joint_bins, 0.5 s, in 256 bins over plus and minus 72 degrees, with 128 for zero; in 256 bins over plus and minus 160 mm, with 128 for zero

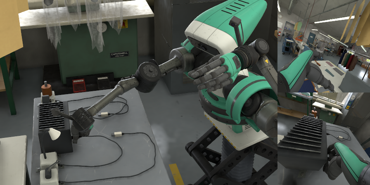R joints 105 -15 -121 19 -94 106 -28, 660 -107 40, 31 -16 -94, -46 -89 0, 0, tips 9 40 104, 18 60 108, 7 45 63, -10 43 56, -22 41 51. L joints 46 91 34 131 62 -89 104, 390 362 503, 92 -19 -34, -33 -85 -41, 96, tips 15 12 123, 21 -106 124, 4 -106 125, -13 -107 122, -28 -104 102. Torso joints 184. Base. Camera 880 1283 1076, -29 -81 -51, -93 35 -3

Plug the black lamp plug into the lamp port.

139 156 143 187 116 127 143 0 128 128 128 128 128 128 128 128 128 128 128 128 128 128 128 129 127 129 128 128 127 127 255 128 128 128 128 128 128 128 128 128 128 128 128 128 128 128 128 128 128 128
